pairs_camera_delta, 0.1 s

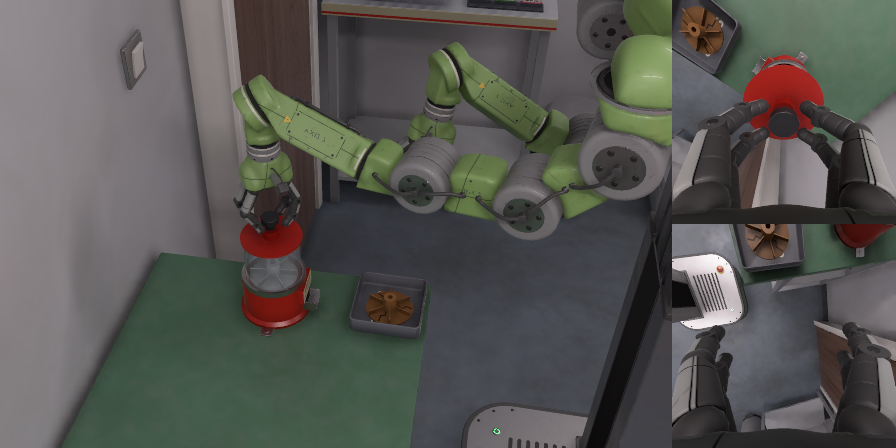R 169 -91 1677, -19 81 55, -93 -33 15, 126, tips 18 -74 147, 18 74 147, -18 74 147, -18 -74 147. L -125 -11 1531, 1 76 65, -91 28 -31, 34, tips 18 25 146, 18 -25 147, -18 -25 147, -18 25 147. Base. Camera 1212, -1 -76 -65

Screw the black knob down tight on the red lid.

R: position x=+0 y=+0 z=+0 | L: position x=+0 y=+0 z=+0 rotation rx=-0.4 ry=-22.2 rz=-19.0 grip=-1 thumb thumb_x=+0 thumb_y=+0 thumb_z=+1 index index_x=+0 index_y=+0 index_z=+0 middle middle_x=+0 middle_y=+0 middle_z=+0 | base forward=+0 left=+0 turn_left=+0.0
